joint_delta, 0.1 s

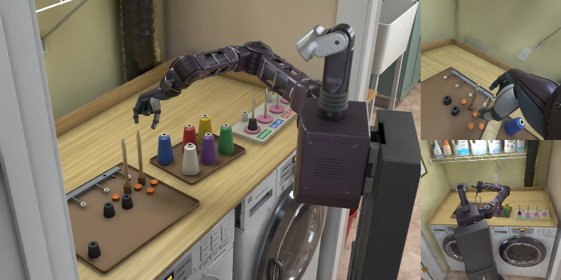R joints 98 54 -86 110 64 -72 89, 557 -157 244, 14 35 -93, 93 -36 1, 30, tips 12 10 104, 13 68 105, 6 37 62, -8 34 55, -18 33 50. Torso joints 827. Base. Camera 107 1213 1054, 16 -84 -52, -98 -19 0

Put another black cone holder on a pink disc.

R541374396450451481679500t500500500i500501499m500500500r500500500l500500500 T501 B500500500
